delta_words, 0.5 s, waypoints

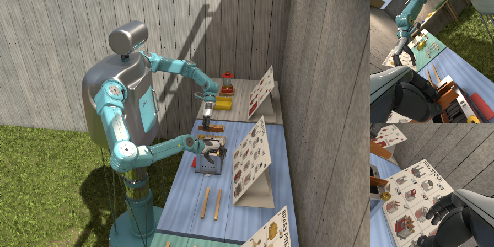R 120 871 1181, 31 94 13, 86 -34 38, 32, tips 16 23 124, 24 71 125, 6 70 125. L 88 864 1463, -1 100 -9, 11 9 99, 0, tips 15 -40 124, 25 -51 125, 7 -53 125. Base. Camera 1073, -2 50 87, 100 3 0

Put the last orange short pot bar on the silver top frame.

R right 0 open 1t500500500i500500500m500500500 L left 1 down 29 near 20 cw 5t504481493i496510495m499508496
